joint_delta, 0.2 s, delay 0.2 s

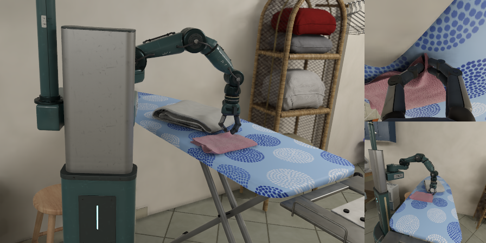R joints 30 47 63 72 0 44 0, 271 -474 916, 1 -1 -100, 21 -98 1, 7, tips 0 -10 120, 10 11 121, -10 11 121. Torso joints 786. Camera -1167 -163 1385, 95 -8 -29, -6 -100 6

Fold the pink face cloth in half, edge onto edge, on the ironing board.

R497505472511500517498504t500498501i500500501m500501502
